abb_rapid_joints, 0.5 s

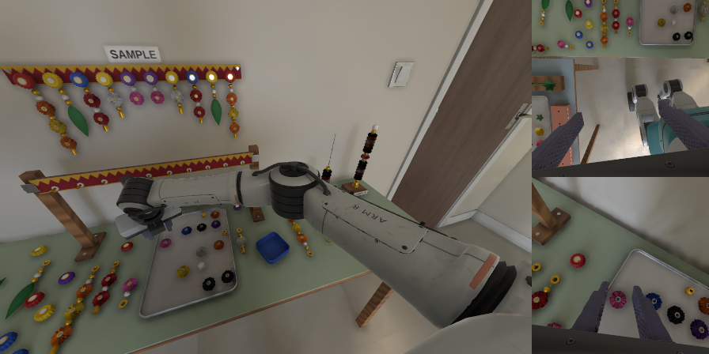R joints 85 -5 -94 59 -117 66 -124, 627 102 62, 48 13 -87, 26 -97 0, 41. L joints 1 129 44 115 -34 104 -132, 260 267 378, 0 0 -100, 0 -100 0, 128. Torso joints 301. Head -26 33. Camera 150 -38 510, 75 -36 -55, -43 -90 0
T_ROB_R: MoveAbsJ [85.1,-5.3,-94.3,58.8,-116.7,65.7,-124.0], vmax, fine, tool0;
T_ROB_R: g_MoveTo 41.1;
T_ROB_L: MoveAbsJ [1.1,128.7,43.9,115.4,-34.4,103.5,-131.7], vmax, fine, tool0;
T_ROB_L: g_MoveTo 128.0;
Set_torso [301.0];
Set_head [-25.5,33.4];

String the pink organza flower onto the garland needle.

T_ROB_R: MoveAbsJ [82.2,-6.4,-96.1,56.1,-118.2,62.7,-124.0], vmax, fine, tool0;
T_ROB_R: g_MoveTo 38.1;
Set_head [-25.4,33.4];
